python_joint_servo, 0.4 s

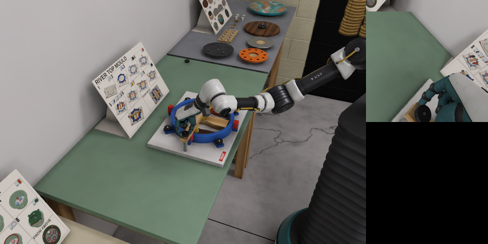R joints 34 35 75 7 -81 38, 540 -559 117, 0 0 -100, 65 -76 0, 8, tips 4 30 124, 25 63 126, 6 44 70, -10 42 62, -22 41 56. Torso joints 371. Base. Camera 1229 200 970, -53 -59 -61, -74 67 -1
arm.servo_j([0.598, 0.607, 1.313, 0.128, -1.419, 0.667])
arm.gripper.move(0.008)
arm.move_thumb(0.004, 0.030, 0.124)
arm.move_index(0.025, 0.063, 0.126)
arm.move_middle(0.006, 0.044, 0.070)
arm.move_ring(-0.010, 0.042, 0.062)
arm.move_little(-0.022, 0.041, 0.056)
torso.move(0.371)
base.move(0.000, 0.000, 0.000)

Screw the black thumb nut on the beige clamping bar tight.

arm.servo_j([0.598, 0.606, 1.315, 0.127, -1.422, 0.667])
arm.gripper.move(0.000)
arm.move_thumb(0.018, 0.041, 0.121)
arm.move_index(0.017, 0.052, 0.122)
arm.move_middle(0.006, 0.044, 0.069)
